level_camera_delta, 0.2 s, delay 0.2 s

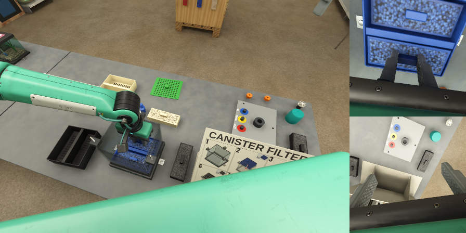R 383 168 415, 0 100 0, 98 0 19, 110. L -133 565 269, 0 100 -1, -95 0 30, 31. Base. Camera 632, 0 83 56, 100 0 0

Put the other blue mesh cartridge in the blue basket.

R500500500500500500500 L500519500500500500491 B500500500
